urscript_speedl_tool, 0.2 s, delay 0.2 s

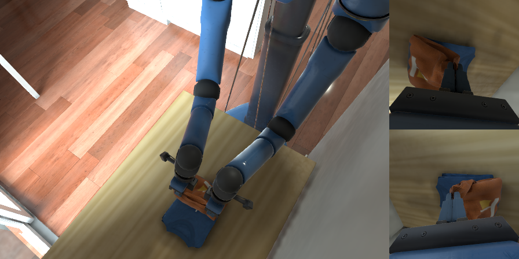R -100 964 258, -22 96 -19, 47 27 84, 4. L 13 976 191, -21 96 -20, -47 -28 -84, 7. Base. Camera 1135, -4 89 46, 100 5 0

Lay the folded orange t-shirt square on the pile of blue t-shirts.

speedl(in_tool([0.001, -0.015, 0.019, -0.03, -0.01, 0.00]), a=5) # right
rq_move(248) # right
speedl(in_tool([0.000, 0.013, 0.014, 0.01, 0.02, -0.01]), a=5) # left
rq_move(242) # left
set_base([0.000, 0.000, 0.00])
